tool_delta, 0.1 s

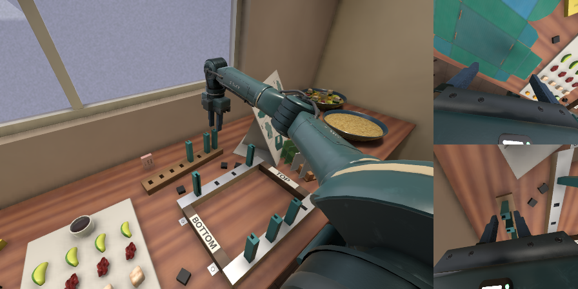R -6 354 607, -1 100 -1, 63 0 -78, 34. L -521 273 -88, 0 100 0, 58 0 81, 110. Base. Camera 489, 0 59 81, 100 0 0

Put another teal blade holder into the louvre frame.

R498500507500501500500 L500500500 B500500500
